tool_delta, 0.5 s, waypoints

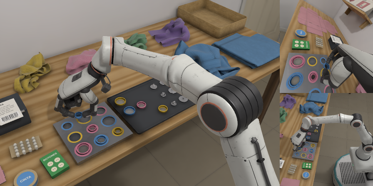R -207 695 674, 1 100 -1, -100 1 -2, 12, tips 24 43 154, 25 88 156, 9 64 89, -15 61 80, -31 59 72. Camera 1529, 1 65 76, 100 -2 0

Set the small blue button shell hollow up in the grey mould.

R508546512499499498488t501503499i501497498m500500500r500500500l501499500
